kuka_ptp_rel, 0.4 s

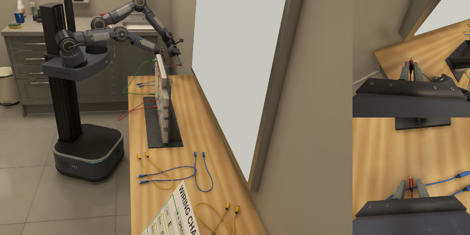R joints -43 102 -27 29 -16 73 114, 574 105 21, 21 -45 -87, -90 -43 0, 30. L joints 33 54 17 79 30 23 -63, 653 283 113, 57 -44 -69, -22 -89 39, 11. Torso joints 582. Base. Camera 1214 -1825 950, -22 83 -51, 96 28 4

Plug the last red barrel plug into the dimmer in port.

R: PTP_REL {A1 0.40, A2 0.56, A3 0.03, A4 -0.86, A5 0.11, A6 0.19, A7 0.11}
L: GRIP(0.0)
